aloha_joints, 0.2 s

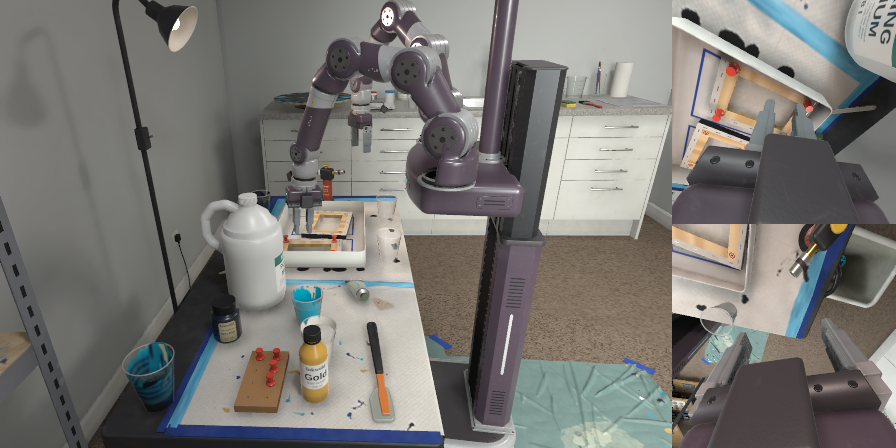R joints 44 21 20 107 0 32 -75, 321 -439 240, 1 -1 -100, 52 -86 1, 94. L joints -21 33 37 87 -8 20 143, 436 60 123, 7 2 -100, 90 43 8, 25. Torso joints 763. Base. Camera 151 1191 648, 15 -90 -41, -99 -15 -2
[-0.360, 0.584, 0.641, 1.518, -0.139, 0.343, 2.502, 0.27, 0.765, 0.373, 0.343, 1.863, 0.004, 0.555, -1.312, 1.00, 0.763, 0.000, 0.000, 0.000]

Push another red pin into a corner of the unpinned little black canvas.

[-0.260, 0.421, 0.724, 1.688, -0.179, 0.267, 2.610, 0.27, 0.764, 0.372, 0.343, 1.864, 0.003, 0.553, -1.310, 1.00, 0.763, 0.000, 0.000, 0.000]
